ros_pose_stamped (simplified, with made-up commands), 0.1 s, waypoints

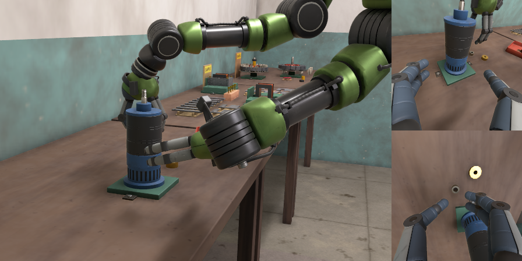R 563 46 88, -8 0 -100, -100 1 8, 31, tips 0 -24 145, 12 23 146, -12 23 146. L 417 228 108, 80 -50 -34, -53 -85 0, 104, tips 0 61 145, 12 -60 147, -12 -60 147. Base. Camera 136 1079 357, 27 -94 -23, -96 -28 2
right_pose: {position: {x: 0.5632, y: 0.0457, z: 0.0875}, orientation: {x: 0.703, y: -0.710, z: -0.027, w: 0.029}}
right_gripper: {position: 0.0306}
right_thumb: {thumb_x: 0.0000, thumb_y: -0.0244, thumb_z: 0.1454}
right_index: {index_x: 0.0115, index_y: 0.0234, index_z: 0.1464}
right_middle: {middle_x: -0.0115, middle_y: 0.0232, middle_z: 0.1463}
left_pose: {position: {x: 0.4174, y: 0.2281, z: 0.1082}, orientation: {x: 0.787, y: -0.227, z: 0.551, w: 0.157}}
left_gripper: {position: 0.1044}
left_thumb: {thumb_x: 0.0000, thumb_y: 0.0615, thumb_z: 0.1454}
left_index: {index_x: 0.0115, index_y: -0.0599, index_z: 0.1466}
left_middle: {middle_x: -0.0115, middle_y: -0.0601, middle_z: 0.1466}
base: {forward: 0.0000, left: 0.0000, turn_left: 0.000}

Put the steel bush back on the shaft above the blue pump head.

right_pose: {position: {x: 0.5644, y: 0.0423, z: 0.0597}, orientation: {x: 0.710, y: -0.703, z: -0.027, w: 0.028}}
right_gripper: {position: 0.0308}
right_thumb: {thumb_x: 0.0000, thumb_y: -0.0242, thumb_z: 0.1457}
right_index: {index_x: 0.0115, index_y: 0.0236, index_z: 0.1463}
right_middle: {middle_x: -0.0115, middle_y: 0.0234, middle_z: 0.1463}
left_pose: {position: {x: 0.4173, y: 0.2285, z: 0.1081}, orientation: {x: 0.786, y: -0.228, z: 0.552, w: 0.158}}
left_gripper: {position: 0.1046}
left_thumb: {thumb_x: 0.0000, thumb_y: 0.0617, thumb_z: 0.1453}
left_index: {index_x: 0.0115, index_y: -0.0603, index_z: 0.1465}
left_middle: {middle_x: -0.0115, middle_y: -0.0601, middle_z: 0.1465}
base: {forward: -0.0002, left: 0.0003, turn_left: 0.000}
